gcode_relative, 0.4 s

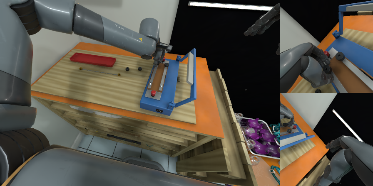R 522 -303 320, 0 0 -100, 97 26 0, 96, tips 17 -13 122, 29 106 123, 6 107 125, -18 107 121. L 634 14 110, -1 0 -100, -95 32 1, 28, tips 17 -25 123, 26 -69 125, 6 -69 125, -13 -40 66. Base. Camera 123 15 482, 59 12 -80, 19 -98 0

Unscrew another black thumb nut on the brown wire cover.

T2 G91 G1 X0.1 Y-0.2 Z0.8 A0.1 B0.0 C-30.9 S27.5
